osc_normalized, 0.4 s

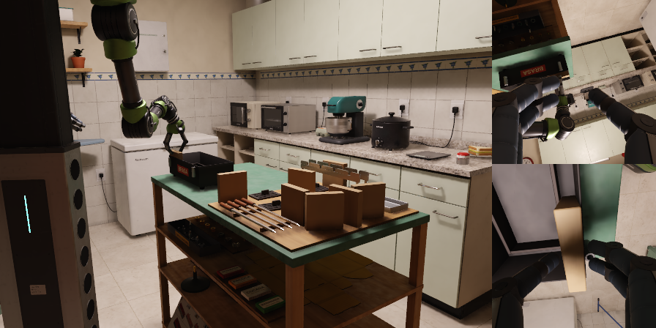R 611 -304 137, 8 7 -99, -50 86 2, 32, tips 0 -25 145, 12 24 147, -12 24 146. L 440 79 290, 53 -60 -60, 85 41 34, 33, tips 0 26 146, 12 -25 147, -12 -25 147. Base. Camera -1233 -613 440, 98 -2 -20, -2 -100 -2

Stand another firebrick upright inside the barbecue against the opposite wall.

[-0.351, -0.216, 0.195, 0.011, -0.035, -0.326, 0.49, 0.000, 0.000, 0.000, 0.000, 0.000, 0.000, 0.000, 0.000, 0.000, 0.000, 0.000, 0.000, 0.000, 0.000, 0.000, 0.47, 0.000, 0.000, 0.000, 0.000, 0.000, 0.000, 0.000, 0.000, 0.000, 0.000, 0.000, 0.000]
